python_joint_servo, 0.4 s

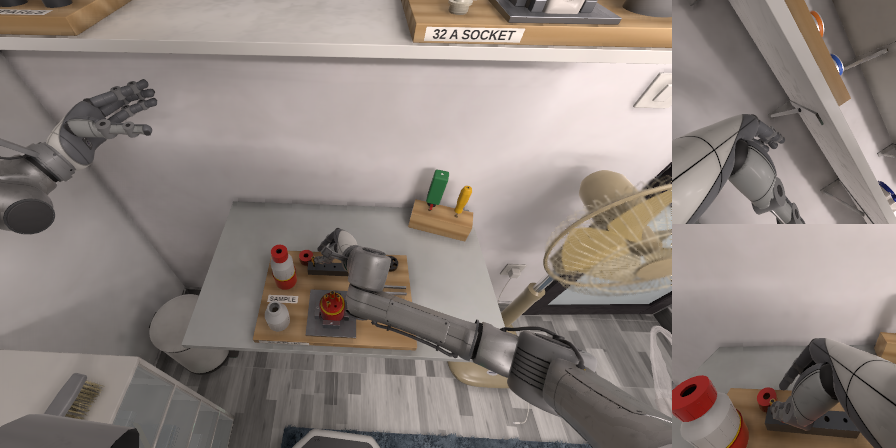R joints 32 18 -69 87 -6 -44 111, 598 106 122, 7 63 -78, 99 -12 0, 9, tips 16 33 134, 16 69 136, 7 47 80, -11 43 71. L joints -58 128 16 121 104 61 86, 584 396 540, 43 -90 10, -90 -43 -3, 104, tips 9 10 133, 25 -112 135, 7 -113 135, -11 -113 131. Torso joints 919. Camera 132 11 818, 63 7 -77, 11 -99 0
right.servo_j([0.553, 0.312, -1.196, 1.516, -0.107, -0.773, 1.934])
right.gripper.move(0.009)
right.move_thumb(0.016, 0.033, 0.134)
right.move_index(0.016, 0.069, 0.136)
right.move_middle(0.007, 0.047, 0.080)
right.move_ring(-0.011, 0.043, 0.071)
left.servo_j([-1.005, 2.234, 0.278, 2.113, 1.819, 1.057, 1.504])
left.gripper.move(0.104)
left.move_thumb(0.009, 0.010, 0.133)
left.move_index(0.025, -0.112, 0.135)
left.move_middle(0.007, -0.113, 0.135)
left.move_ring(-0.011, -0.113, 0.131)
torso.move(0.919)

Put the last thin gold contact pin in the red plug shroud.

right.servo_j([0.535, 0.252, -1.190, 1.411, -0.153, -0.717, 1.942])
right.gripper.move(0.010)
right.move_thumb(0.016, 0.032, 0.134)
